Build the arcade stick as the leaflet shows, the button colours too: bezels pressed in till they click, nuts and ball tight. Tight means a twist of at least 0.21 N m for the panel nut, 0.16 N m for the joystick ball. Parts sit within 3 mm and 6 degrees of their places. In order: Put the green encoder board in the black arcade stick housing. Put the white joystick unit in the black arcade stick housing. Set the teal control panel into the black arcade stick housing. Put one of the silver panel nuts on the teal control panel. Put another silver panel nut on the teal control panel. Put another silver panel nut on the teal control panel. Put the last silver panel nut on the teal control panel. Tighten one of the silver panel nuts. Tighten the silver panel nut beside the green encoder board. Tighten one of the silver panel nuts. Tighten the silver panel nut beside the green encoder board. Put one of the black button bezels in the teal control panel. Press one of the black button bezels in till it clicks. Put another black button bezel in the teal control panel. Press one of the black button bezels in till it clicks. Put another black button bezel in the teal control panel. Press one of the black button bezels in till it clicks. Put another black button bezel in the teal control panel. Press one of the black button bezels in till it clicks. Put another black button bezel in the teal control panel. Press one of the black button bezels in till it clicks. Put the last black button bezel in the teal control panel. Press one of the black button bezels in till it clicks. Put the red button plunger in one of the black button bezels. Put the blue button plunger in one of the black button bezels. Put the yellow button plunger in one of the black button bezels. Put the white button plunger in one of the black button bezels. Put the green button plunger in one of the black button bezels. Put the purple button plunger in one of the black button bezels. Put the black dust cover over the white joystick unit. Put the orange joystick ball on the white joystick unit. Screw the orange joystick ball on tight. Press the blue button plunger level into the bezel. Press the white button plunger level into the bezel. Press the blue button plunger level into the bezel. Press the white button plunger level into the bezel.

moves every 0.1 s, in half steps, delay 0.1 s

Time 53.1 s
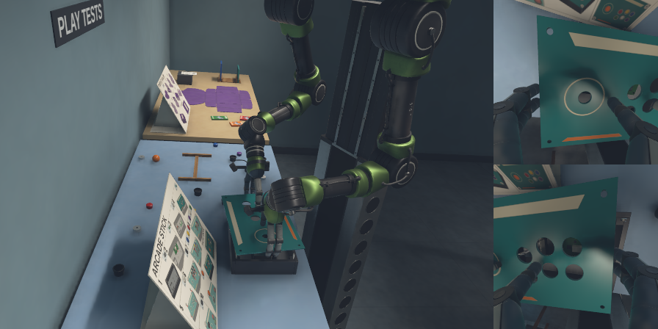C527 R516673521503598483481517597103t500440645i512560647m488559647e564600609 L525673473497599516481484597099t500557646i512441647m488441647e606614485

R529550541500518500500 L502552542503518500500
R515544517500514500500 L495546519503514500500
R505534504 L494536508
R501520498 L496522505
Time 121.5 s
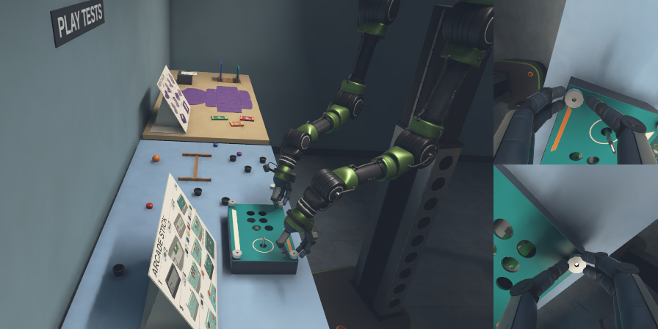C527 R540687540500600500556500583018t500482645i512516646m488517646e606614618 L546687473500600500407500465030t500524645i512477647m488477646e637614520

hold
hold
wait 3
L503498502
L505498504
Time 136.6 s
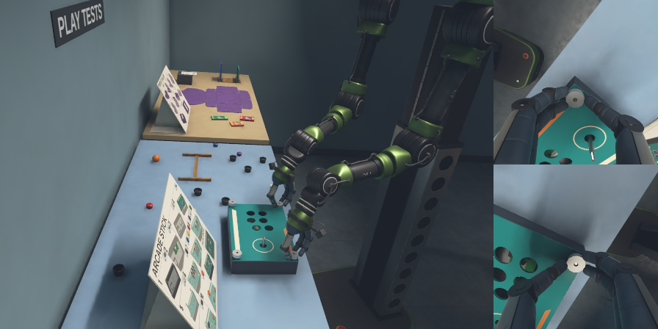C527 R540687540500600500586500551021t500479646i512518647m488516647e607614617 L546687473500600501431500427024t500522645i512480647m488482647e636614521

R500500503500620500500t500504499i500497499m500498499 L502498501500380500500t500501500i500497500m500496500
R500498503500636500500t500510497i500493498m500496498 L500498500498364499500m500497500
R499498502502644501500t500514496i500491497m500493497 L500498500498356499500
R500498503502648501500t500512496 L500496500498352499500t500501500
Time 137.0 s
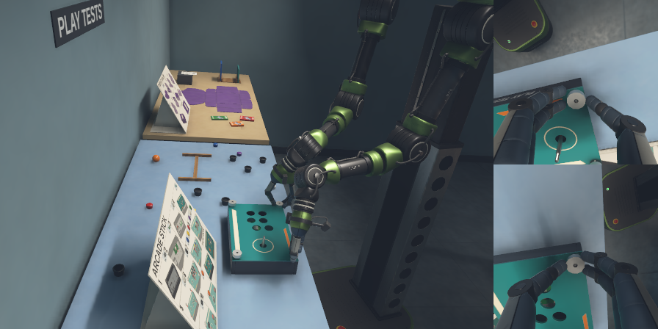C527 R540687540501600499598499482018t500480645i512515646m488516647e604611608 L547687473499600501495501400029t500523645i512478647m488478647e627612519

R500496503502650501500m500492497 L502496501498350499500t500501500
R503496502502650501500i500493498 L503496502498350499500
R503496502502650501500m500491497 L505496504501350498500
R503496502503650500500 L505496504501352498500
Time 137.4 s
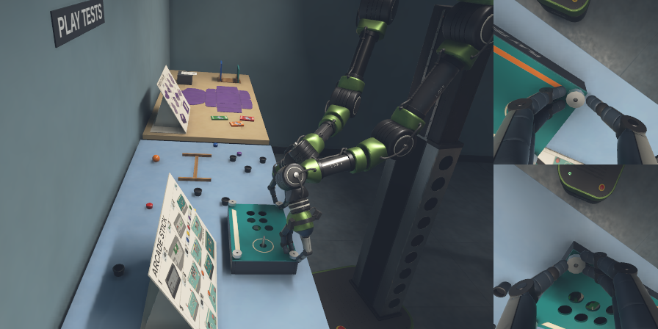C527 R540687540500600499552499415017t500481645i512515646m488516647e595604595 L546687473498600499571501429030t500524646i512477647m488477647e612605514

R503496502501650498500 L505496504504352498500
R503496502501650498500t500508497i500494498m500493497 L505496504504352498500
R505496504500648497500t500509497i500493498m500492497 L505496504504350498500
R505496504500648497500t500510497 L505496507503350500500
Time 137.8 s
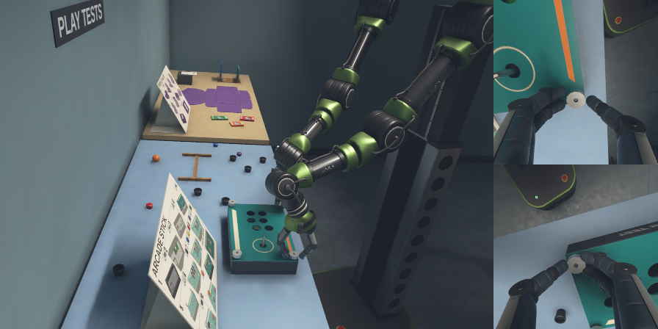C527 R540687540499600500471499404018t500481645i512515646m488516646e584595586 L546687473499600499600501505030t500524646i512477647m488477647e602596505

R505496504500650497500t500508497i500494498m500493498 L505496507503350500500
R505496504501650498500 L505496507504350501500
R505496504500650500500 L503494505504350501500
R505496504498648499500t500507498i500495498m500494498 L501496506503350502500
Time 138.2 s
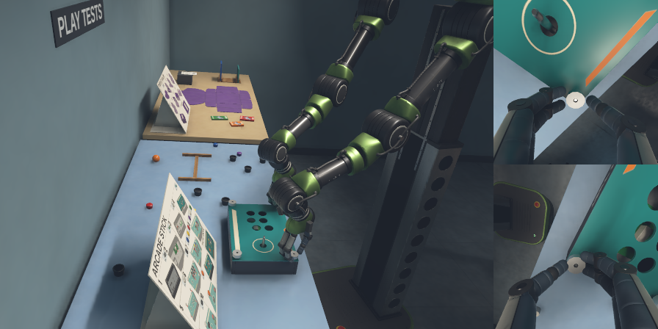C527 R540687540499600500410499457018t500481645i512515646m488516647e579595590 L547687473500600498563501577030t500524646i512477647m488477647e604596500

R504496501498650499500 L501496506503352502500
R504496501498650499500t500508498i500494498m500492497 L501496506503366502500
R504498501498650499500t500509497i500492497 L501496506503384502500
R503498502497650500500m500490496 L501496506502422504500
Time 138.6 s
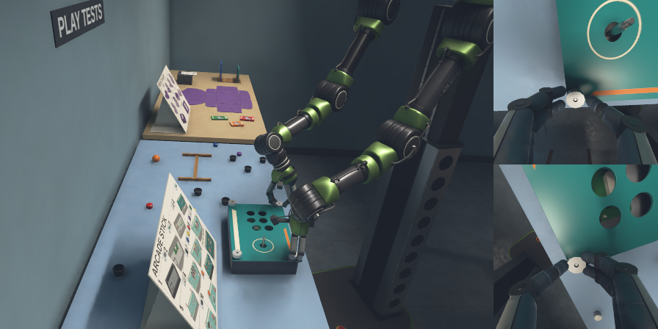C527 R541687540499600501408499539018t500482645i512516646m488517647e586604602 L546687473501600499492501600030t500524646i512477647m488477647e616603502

R502498501497650500500 L502498504502456504500
R502496501497650500500
R502496501497648500500m500491497
R502496501497644500500
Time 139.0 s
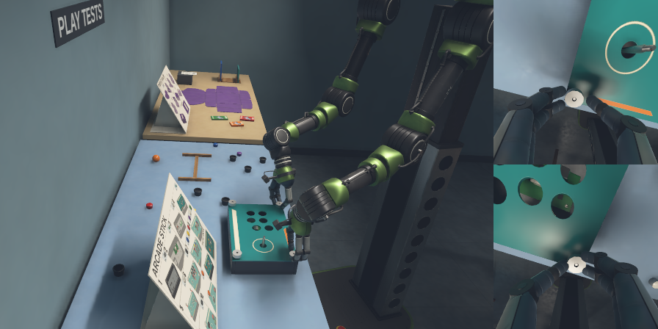C527 R540687540501600501468499595017t500481645i512516646m488516646e597611613 L546687473500600500473500596030t500524646i512477647m488477647e619606504

R502498501498640503500
R502496501498626503500
R503496500499610504500
R501496498498578503500
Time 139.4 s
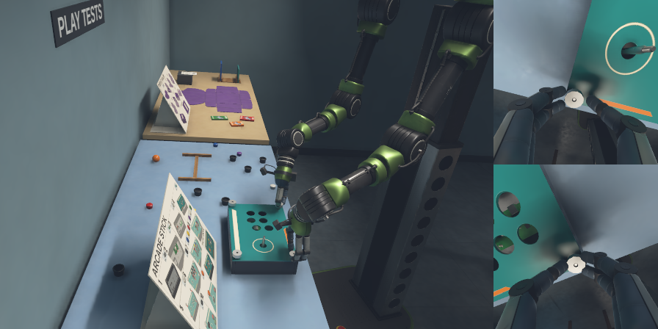C527 R540687540501600501539499592017t500481645i512515646m488515646e605614618 L546687473500600500473500596030t500524646i512477647m488477647e620606504

R501496498499544504500
hold
hold
hold
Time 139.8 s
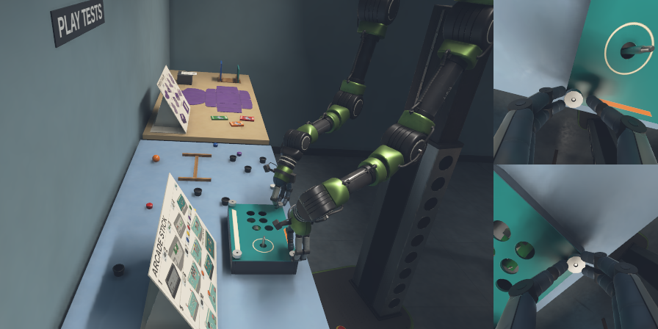C527 R540687540501600500556500583017t500481645i512515646m488515646e607614618 L546687474500600500473500596030t500524646i512477647m488477647e619606504

hold
R502498501500500500500
hold
hold
hold
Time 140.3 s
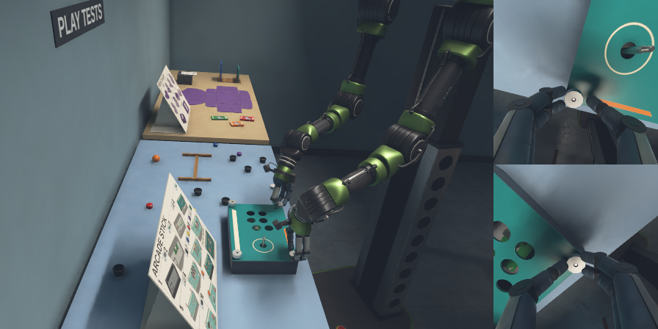C527 R540687540501600500557500582017t500481645i512515646m488515646e607614618 L546687473499600500473500596030t500524646i512477647m488477647e619606504

R503498500500496503500t500508497i500494498m500495498 L502498501500504500500t500496500i500505500m500504500
R503496500500490503500t500503499i500498499m500498499 L502498501500508500500t500495500m500505500
R501496498500484503500t500499500i500501500m500501500 L502496501500516500500t500495500i500506500m500505500
R501496498500474503500t500498500i500502500m500502500 L502496501500524500500t500495500i500501500m500505500
R503496500500454503500t500496500i500503500m500503500 L503498502498544499500t500495500m500501500
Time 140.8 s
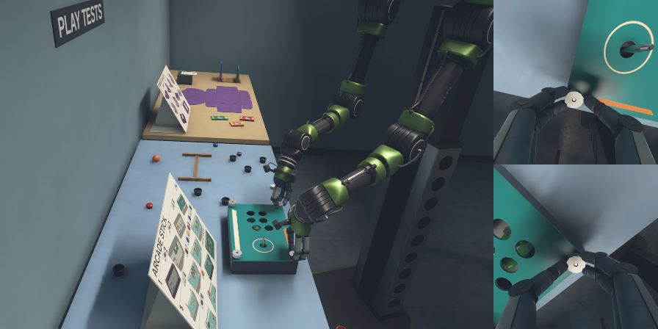C527 R540687540501600499553500585020t500480645i512517646m488516646e606614618 L546687473500600500478500597022t500520646i512481647m488481647e618605503

R502498501502430501500t500496500i500503500m500503500 L503498502498568499500t500495498i500506498m500504498
R500498503502400501500m500503500 L503498500498598499500t500488494i500513495m500510496
R499500502500376500500t500500499 L503498500500622500500t500485493i500517494m500513495
R500498500498360499500t500501500i500502500m500503500 L502498501500636500500m500511496
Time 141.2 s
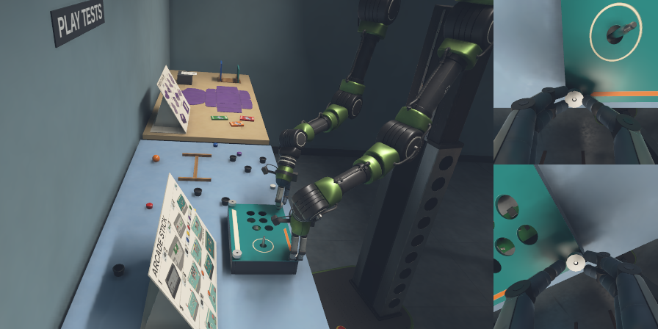C527 R541687540500600501515499599027t500476645i512520646m488519646e602613616 L547687473500600499517501598018t500518645i512482646m488484646e610599500

R501498498498354499500t500500501i500502500m500503500 L503496502501642498500t500483493m500511496
R503496500498352499500i500502500 L503496502500644497500t500480491i500516494m500513495
R503496502498352499500 L503496502498646499500t500479490i500517493m500514494
R502496504500352497500 L502496501498646499500
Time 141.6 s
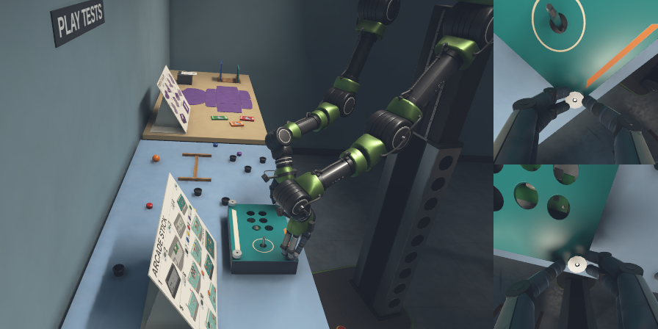C527 R541687540499600501439499579029t500476646i512522647m488522646e592608608 L547687473499600500582501557016t500517644i512483646m488485646e601594501

R503496505500352497500 L502494501498646499500
R503496505501352498500 L502494501498646499500
R503496505501352498500 L502494501498646499500
R503496505503352500500 L500496503497646500500
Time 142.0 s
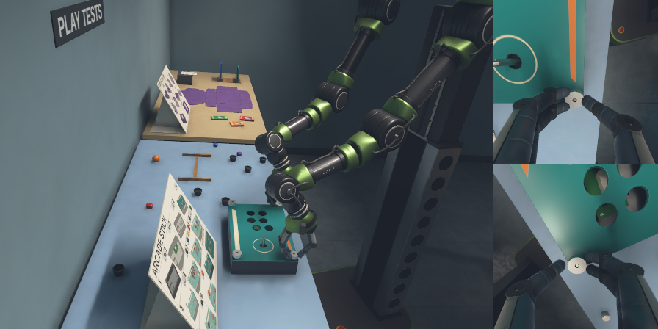C527 R541687540499600499400499508030t500476646i512523647m488523646e582599597 L547687472499600501598501479016t500517644i512483646m488485645e605599509

R503496505503352500500 L500496503497648500500
R502496507503352500500 L500494503496648502500
R502496507503352502500 L502494504496648502500
R501496508503352502500 L502494504496646502500
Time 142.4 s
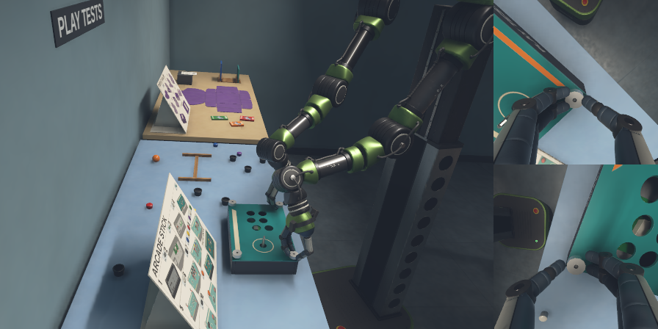C527 R541687540500600498427499432030t500476646i512523647m488523646e580593587 L547687472500600502551501414016t500517644i512483646m488485645e618608516

R502498507503352502500 L502494504496642502500
R501498506503352502500 L502494504496616502500
R499496504502354504500 L502494504496586502500
R501496506502366504500 L503494502498550503500
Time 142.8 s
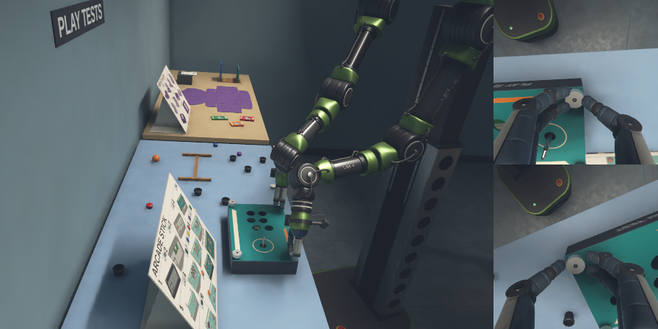C527 R541687540501600499500499400030t500476646i512523647m488523646e589598589 L546687472501600500480501402016t500517644i512483646m488485645e629612520

R501496506500388503500
R501496506500426503500
R500498503500460503500
hold
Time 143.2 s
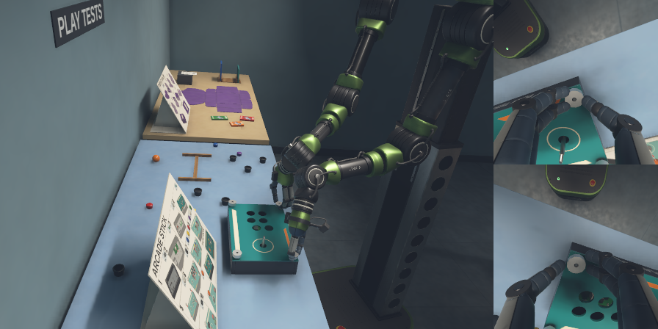C527 R540687541501600500556499417030t500476646i512523647m488523646e596604595 L546687472500600500466500406016t500517644i512483646m488485645e631613520

R502498501
hold
hold
L503498502500500500500i500519493m500513495
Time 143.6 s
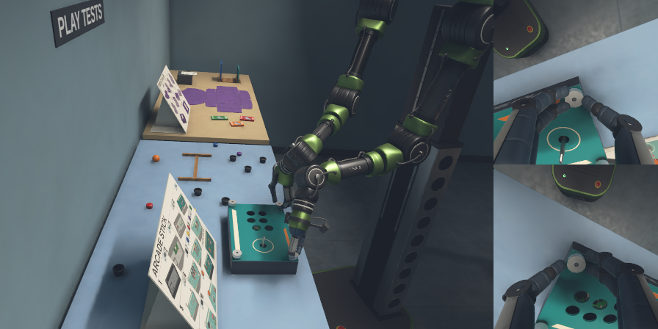C527 R540687540500600500559500419030t500476646i512523647m488523646e596605596 L546687472500600500466500406016t500517644i512483646m488485645e631613520

hold
hold
hold
L502498501500500500500
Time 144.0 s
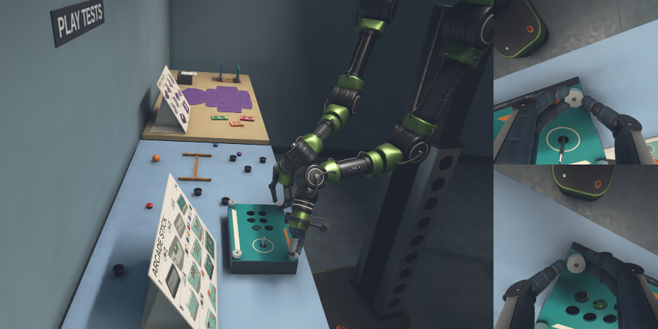C527 R540687540500600500559500419030t500476646i512523647m488523646e596605596 L546687472500600500466500406016t500517644i512482646m488485645e631613520

hold
hold
hold
L502498501500500500500
hold
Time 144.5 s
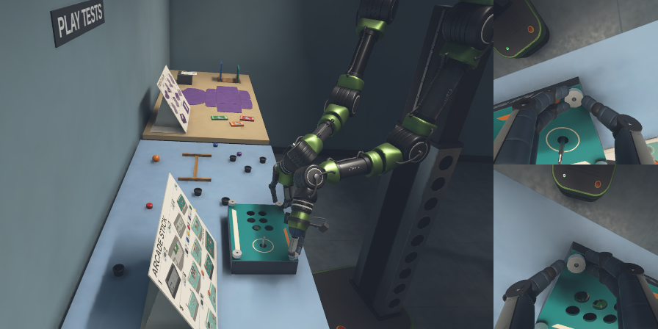C527 R540687540500600500559500419030t500476646i512523647m488523646e596605596 L546687472501600500467500406016t500517644i512482646m488485645e630613520

hold
hold
R502498501500504500500t500505499i500497500m500497500 L505496504500500503500t500484494i500516494m500511496
R500498503500508500500t500506499i500495500m500495500 L506494505500498503500t500494498i500506498m500504499
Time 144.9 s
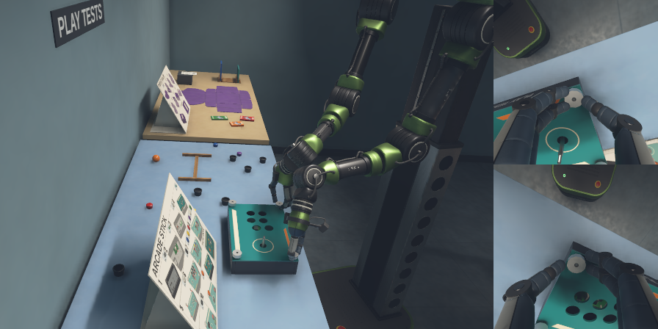C527 R540687540500600500559500419029t500477646i512522647m488522646e596605595 L546687472501600500468500405016t500517644i512482646m488485645e630613520

R500498503500516500500t500506500 L506494505500492503500t500501500i500499500m500499500
R502498504500524500500t500499500i500495500m500495500 L506496502500480503500t500502500i500498500m500498500
R503498502500544500500t500499500i500498500m500495500 L506496502499458502500t500502500i500497500m500497500
R503498502500568500500t500506498i500496499m500496499 L505496504500434500500t500503500i500496500m500496500
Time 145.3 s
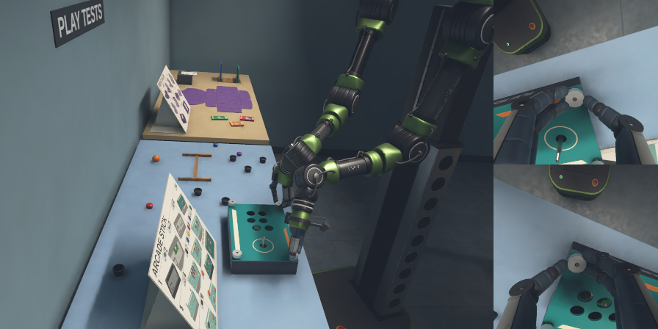C527 R540687540500600500548500412022t500479646i512518647m488518647e594603594 L546687472500600500477500403021t500520645i512480647m488483646e630613520

R503498502500598500500t500515494i500490496m500490496 L503496502500404500500t500510500i500491500m500488500
R503498502500622500500t500523490i500485494m500484493 L500498503500380500500t500512500m500487500
R503498502500636500500t500519492i500487495 L502498501500362500500t500508501m500491501
R503496502500642500500t500521491i500487495m500483493 L502496501500356500500t500503501i500497500
